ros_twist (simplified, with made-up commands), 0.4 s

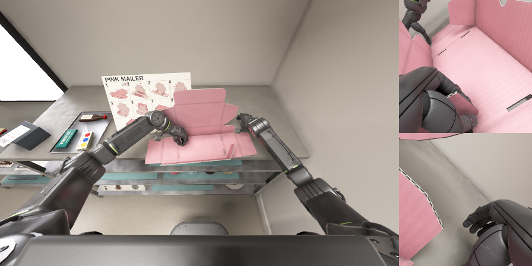R 636 -230 883, 30 2 -95, 95 7 30, 63, tips 13 3 105, 18 79 105, 4 78 105, -10 79 102, -23 77 91. L 507 91 874, -11 -2 -99, -16 99 -1, 0, tips 12 -32 103, 17 -43 105, 4 -41 103, -10 -42 101, -23 -44 91. Base. Head 0 52. Camera 124 1 1452, 62 0 -78, 0 -100 0

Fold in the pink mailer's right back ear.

right_twist: {linear: {x: -0.056, y: -0.015, z: 0.001}, angular: {x: 0.00, y: 0.00, z: -0.11}}
right_gripper: {position: 0.068}
right_thumb: {thumb_x: 0.001, thumb_y: -0.006, thumb_z: -0.001}
right_index: {index_x: 0.000, index_y: 0.000, index_z: 0.000}
right_middle: {middle_x: 0.000, middle_y: 0.000, middle_z: 0.000}
right_ring: {ring_x: 0.000, ring_y: 0.000, ring_z: 0.000}
right_little: {little_x: 0.000, little_y: 0.000, little_z: 0.000}
left_twist: {linear: {x: 0.000, y: 0.000, z: 0.000}, angular: {x: 0.00, y: 0.00, z: 0.00}}
left_gripper: {position: 0.000}
left_thumb: {thumb_x: 0.000, thumb_y: 0.000, thumb_z: 0.000}
left_index: {index_x: 0.000, index_y: 0.000, index_z: 0.000}
left_middle: {middle_x: 0.000, middle_y: 0.000, middle_z: 0.000}
left_ring: {ring_x: 0.000, ring_y: 0.000, ring_z: 0.000}
left_little: {little_x: 0.000, little_y: 0.000, little_z: 0.000}
cmd_vel: {linear: {x: 0.000, y: 0.000}, angular: {z: 0.000}}
head: {pan: 0.00, tilt: 0.00}
